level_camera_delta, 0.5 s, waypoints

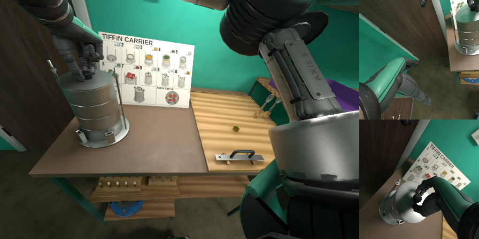R -234 169 341, 0 100 -1, -9 1 100, 32, tips 14 25 124, 24 71 125, 6 71 125, -10 42 56, -22 42 51. L -398 147 59, 0 100 0, 56 0 -83, 96, tips 15 12 123, 21 -106 124, 4 -106 125, -13 -107 122, -28 -104 102. Base. Head -35 29. Camera 393, 10 66 75, 99 -15 0

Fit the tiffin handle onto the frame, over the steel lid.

R507466500500500500501t500499500i500499500m500500500r500498507l500498506 L500500500 B500500500 E501500
